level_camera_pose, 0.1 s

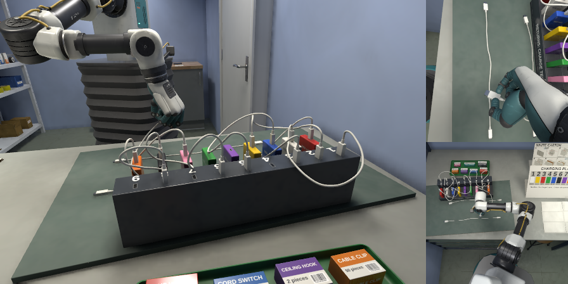R -151 231 690, -43 86 29, 83 50 -25, 4, tips 18 33 108, 18 59 109, 6 45 63, -11 43 56, -22 42 51. Base. Camera 347, -1 39 92, 100 2 0
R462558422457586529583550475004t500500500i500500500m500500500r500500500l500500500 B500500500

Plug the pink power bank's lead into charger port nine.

R459549415449582525571557458000t502525483i506477483r500500501l501500500
